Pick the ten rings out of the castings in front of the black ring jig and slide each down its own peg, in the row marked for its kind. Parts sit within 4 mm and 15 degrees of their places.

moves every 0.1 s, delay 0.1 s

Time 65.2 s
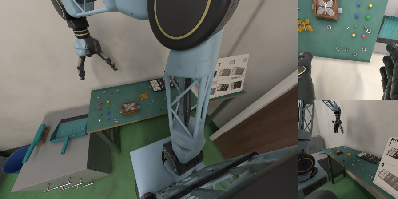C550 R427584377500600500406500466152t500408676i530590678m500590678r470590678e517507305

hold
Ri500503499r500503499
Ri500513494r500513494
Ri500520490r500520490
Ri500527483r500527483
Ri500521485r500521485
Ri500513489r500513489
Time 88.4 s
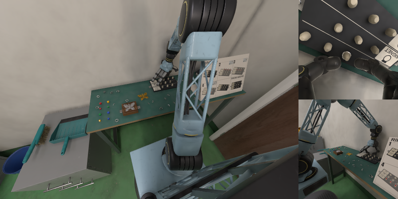C550 R535646438488599503428493430026t500474657i530622659m500523660r470621660e537518338

R479467475501502501500m500501500r500502498
R471477467501502502500i500502499r500502499
R464486459501502502500
R460490454502502501500
R458494451502503501500
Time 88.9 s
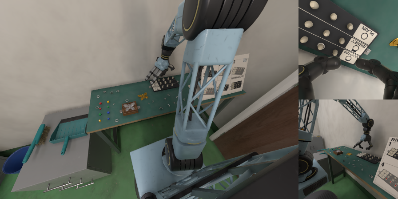C550 R520633422486599506426494433028t500473657i530625657m500524660r470625656e534510319

R457496451501503502500
R458498451501503502500
R458498451501502502500
R457498451501502502500
R457499452502502502500
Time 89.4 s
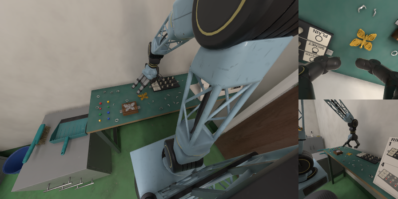C550 R497631396484598511423495437028t500473657i530625657m500524660r470625657e532503295

R458499452502503502500
R458499451501503502500
R458500451501502502500
R457500451502502502500
R458500451502502502500
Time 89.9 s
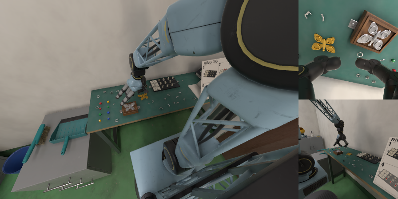C550 R474631370483597516419495441028t500473657i530625657m500524660r470625657e534502276

R458499452501502502500
R457499452501502503500
R458500452501503503500
R463500457501502502500
R469500466501501501500
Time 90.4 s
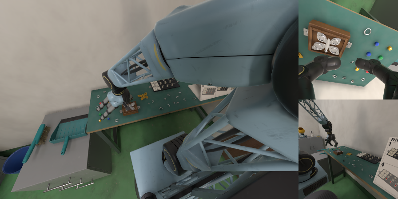C550 R451631345481596521416495445028t500473657i530625657m500524660r470625657e537503265

R478500477501501501500
R486500485
R494499493
R498500498
hold
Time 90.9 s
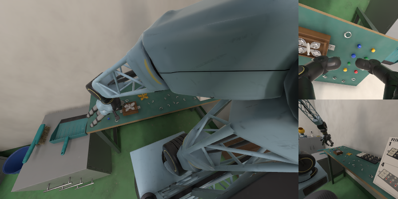C550 R443631335481595523416496446028t500473657i530625657m500524660r470625657e536503264

hold
R500501500499505500500
R499503500498511500500
R499505499497518500500
R499507498497525500500
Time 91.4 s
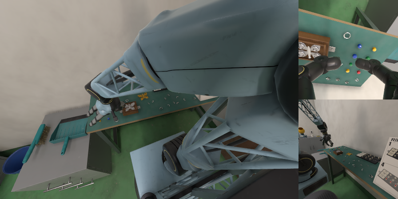C550 R443632335483596523410494456028t500473657i530625657m500524660r470625657e535503265

R499509498496529500500
R499510499495530500500
R499510499495532501500
R499510498495534501500
R499511498495535502500
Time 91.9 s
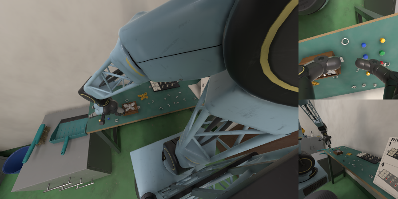C550 R442637334494598521401492511028t500473657i530625657m500524660r470625657e530502274

R499511498496535503500
R500510498496532503500
R500508498497528503500
R500506499498521503500
R500504499499514502500
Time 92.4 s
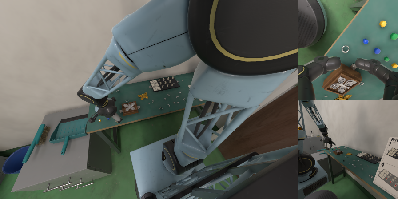C550 R442642333500599515424490564028t500473657i530625657m500524660r470625657e526503284

R500503499499507501500
hold
R500500500500500500500
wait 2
R501505500
R502512501
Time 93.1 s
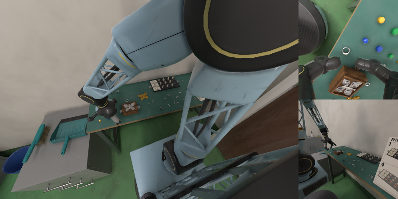C550 R442643333500599514431490571028t500473657i530625657m500524660r470625657e525503286

R502519502
R501522502
R501521502
R501518501
R500513500
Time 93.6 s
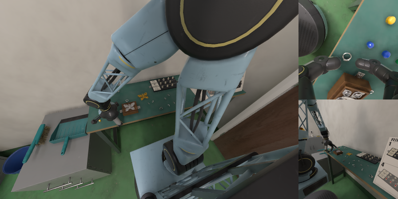C550 R443653334500599514431490571028t500473657i530625657m500524660r470625657e520505296

R500508500
R500504500
Rt500499501
R500502500t500498502
Rt500502502m500496500
